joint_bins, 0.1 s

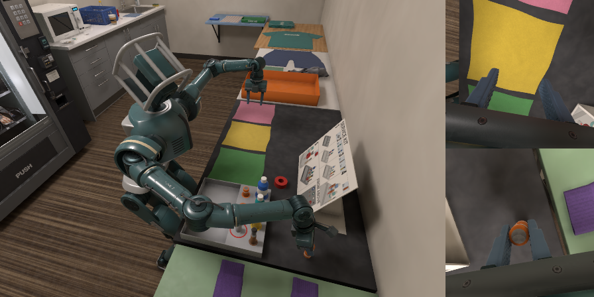R joints 88 31 -89 53 -101 71 -150, 683 -287 65, 34 -3 -94, -12 -99 -2, 25. L joints 141 78 -122 104 -75 105 -64, 378 420 209, 0 -1 -100, 100 1 0, 60. Torso joints 300. Base. Camera 505 -765 863, -20 74 -64, 97 24 -2

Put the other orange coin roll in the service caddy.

131 129 129 130 129 132 128 50 128 128 128 128 128 128 128 139 128 128 128 128
